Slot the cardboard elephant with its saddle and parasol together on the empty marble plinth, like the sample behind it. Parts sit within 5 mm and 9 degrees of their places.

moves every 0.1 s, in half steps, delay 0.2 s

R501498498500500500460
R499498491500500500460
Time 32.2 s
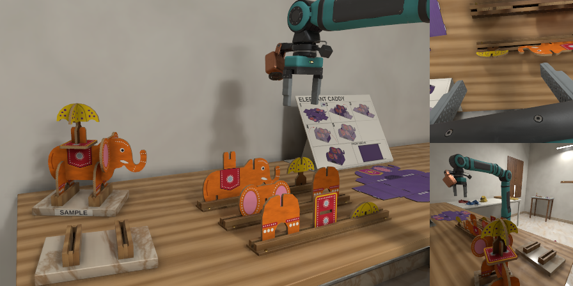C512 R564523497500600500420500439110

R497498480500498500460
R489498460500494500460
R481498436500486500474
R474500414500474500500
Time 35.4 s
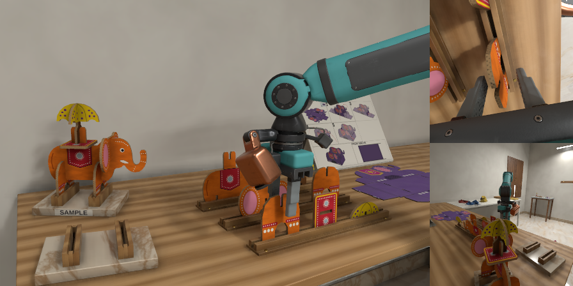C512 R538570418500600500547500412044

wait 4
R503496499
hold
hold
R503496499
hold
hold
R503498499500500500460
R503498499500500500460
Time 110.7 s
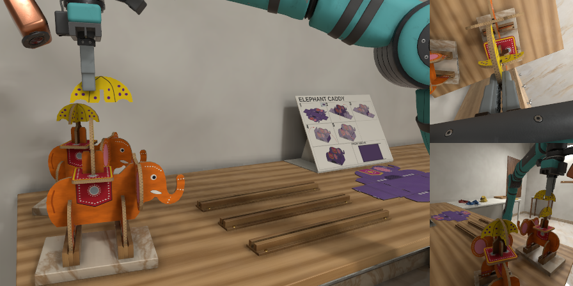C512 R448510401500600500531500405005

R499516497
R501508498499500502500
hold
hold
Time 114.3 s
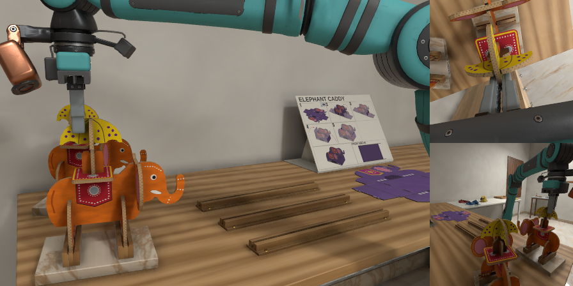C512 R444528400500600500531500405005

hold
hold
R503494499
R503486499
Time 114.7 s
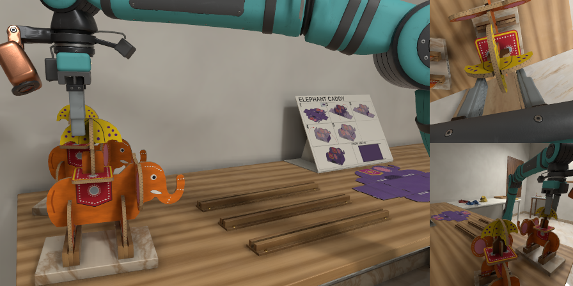C512 R445528400500600500531500405044

R503476499
R505458498
R511442493
R526424482
R543414469
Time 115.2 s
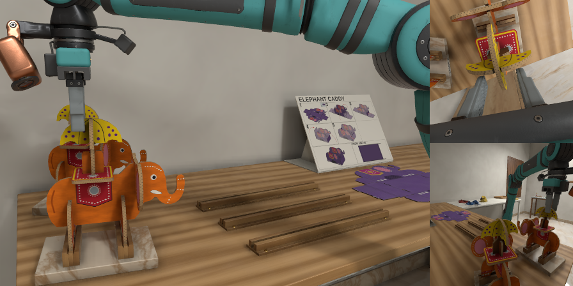C512 R445526400500600500531500405044

R558416457
R566426452
R563446455
R555464460
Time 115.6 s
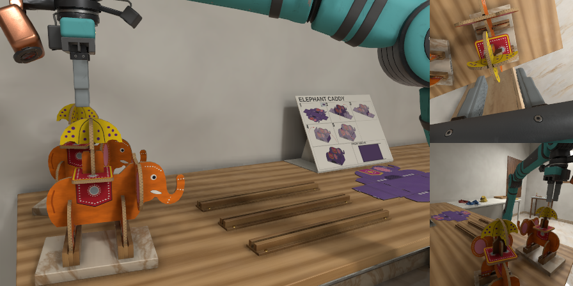C512 R449514396500600500531500405044

R541478470
R529486479
hold
hold
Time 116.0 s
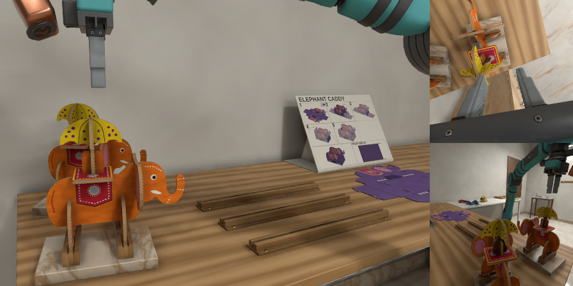C512 R458508390500600500531500405044

hold
hold
hold
hold
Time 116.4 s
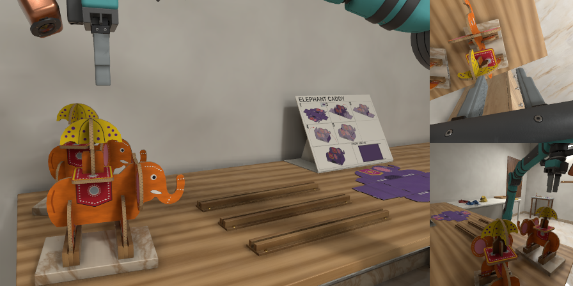C512 R459507388500600500531500405044

hold
hold
hold
hold
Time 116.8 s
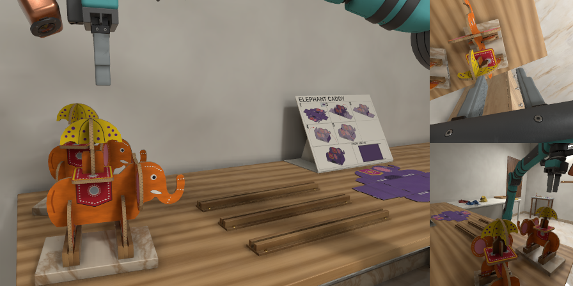C512 R459507388500600500531500405044

hold
hold
hold
hold
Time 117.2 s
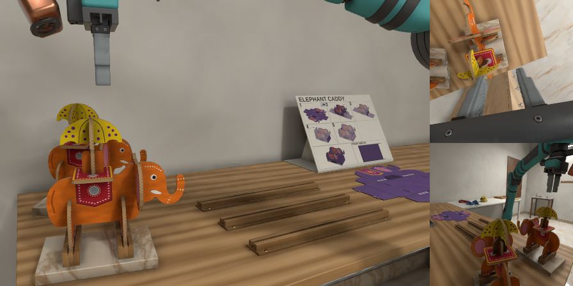C512 R459507388500600500531500405044

done
